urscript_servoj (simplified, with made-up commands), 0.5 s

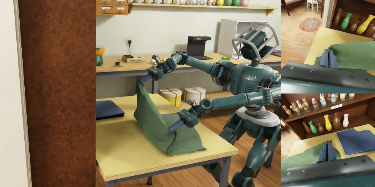R joints 111 37 -104 79 -130 58 -111, 716 -259 1059, 88 -19 -44, -21 -98 -1, 4. L joints 98 15 -113 49 -113 25 -132, 795 114 925, 86 -19 -47, -22 -98 -1, 5. Torso joints 265. Base. Camera 1736 1118 1554, -56 -76 -32, -81 58 5
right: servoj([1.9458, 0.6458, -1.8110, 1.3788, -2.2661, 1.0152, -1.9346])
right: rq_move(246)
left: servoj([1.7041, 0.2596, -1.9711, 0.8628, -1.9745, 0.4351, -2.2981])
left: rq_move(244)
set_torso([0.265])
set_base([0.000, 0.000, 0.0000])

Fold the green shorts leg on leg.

right: servoj([1.9455, 0.6918, -1.8192, 1.4966, -2.3144, 1.0582, -1.8625])
right: rq_move(243)
left: servoj([1.7199, 0.3142, -1.9792, 0.9820, -2.1078, 0.4620, -2.1526])
left: rq_move(255)
